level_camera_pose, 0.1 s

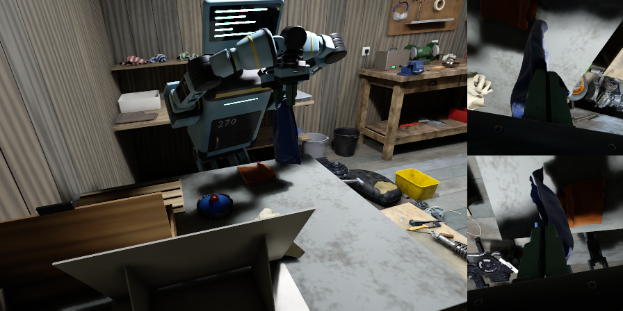R 185 246 959, -1 100 3, -93 0 -36, 4. L 157 279 1042, 8 97 -21, 94 0 35, 2. Base. Camera 558, -3 42 91, 100 7 0
R546562490499600503407500464004 L539570510508597479594500535002 B500500500

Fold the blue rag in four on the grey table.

R542560484499600503407500463005 L534568505506597476594503535002
